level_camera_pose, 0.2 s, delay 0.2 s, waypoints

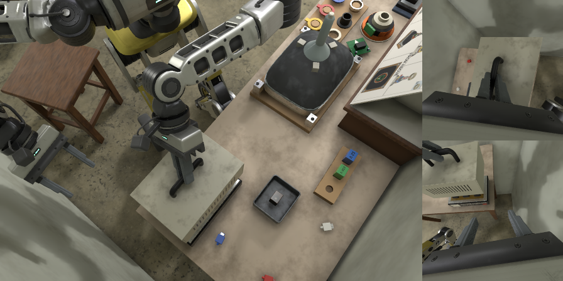R -325 678 187, 55 77 -33, -50 0 -86, 66. L -88 657 182, 10 81 -58, -68 48 56, 12. Base. Camera 1620, -5 93 37, 100 5 0
R419670297555577467450500414066 L478664296510581442432548556012 B500500500

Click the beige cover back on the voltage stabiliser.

R419669297 L478674296511581442432548555000
